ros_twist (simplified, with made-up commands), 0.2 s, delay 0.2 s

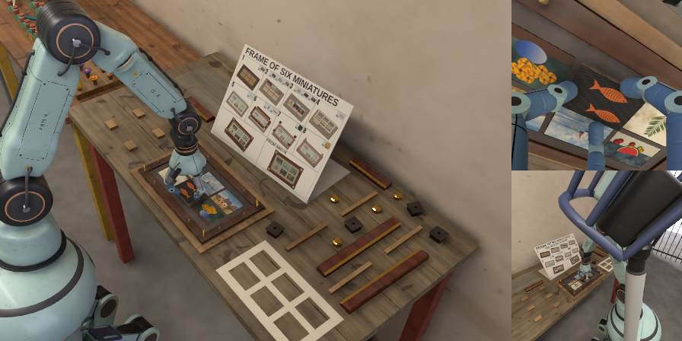R 336 -146 39, 0 1 -100, 26 97 1, 51, tips 0 -31 146, 31 17 146, -31 17 146. Base. Camera -368 -892 1075, 58 43 -69, 61 -80 1

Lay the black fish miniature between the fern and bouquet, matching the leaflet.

twist: {linear: {x: 0.005, y: 0.001, z: -0.018}, angular: {x: 0.00, y: 0.00, z: 0.00}}
gripper: {position: 0.037}
thumb: {thumb_x: 0.000, thumb_y: 0.000, thumb_z: 0.000}
index: {index_x: 0.000, index_y: 0.000, index_z: 0.000}
middle: {middle_x: 0.000, middle_y: 0.000, middle_z: 0.000}
cmd_vel: {linear: {x: 0.000, y: 0.000}, angular: {z: 0.00}}
